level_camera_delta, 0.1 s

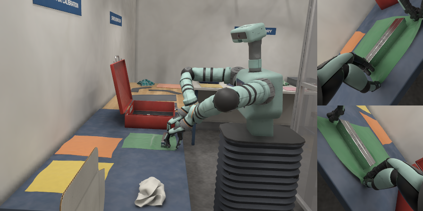R 97 514 1508, 0 100 0, -98 0 -18, 0, tips 15 38 104, 18 49 107, 4 38 103. L 90 507 1317, -4 100 1, 97 4 -24, 26, tips 12 -20 104, 18 -59 105, 4 -58 105. Base. Camera 528, 1 23 97, 100 -4 0

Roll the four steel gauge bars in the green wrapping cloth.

R500500500500500500501t498501499i499493497m500505501 L499483498500499500506t500504500i500496500m500496500 B500500500
